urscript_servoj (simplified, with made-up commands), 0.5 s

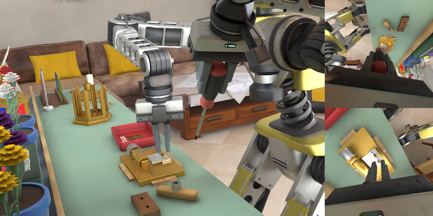R joints 99 15 -102 108 -85 78 -154, 350 5 53, 1 0 -100, -91 40 0, 13. L joints 137 77 -113 119 -46 83 120, 328 225 241, -1 -53 -85, 97 -21 13, 29. Torso joints 324. Base. Camera 648 797 388, -35 -90 -27, -92 38 -9
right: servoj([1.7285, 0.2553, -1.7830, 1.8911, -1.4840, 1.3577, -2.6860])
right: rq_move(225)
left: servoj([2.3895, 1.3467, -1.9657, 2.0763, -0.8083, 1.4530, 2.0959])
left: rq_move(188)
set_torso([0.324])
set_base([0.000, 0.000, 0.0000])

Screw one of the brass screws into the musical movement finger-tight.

right: servoj([1.6972, 0.2519, -1.8004, 1.8861, -1.5137, 1.3415, -2.8219])
left: rq_move(211)
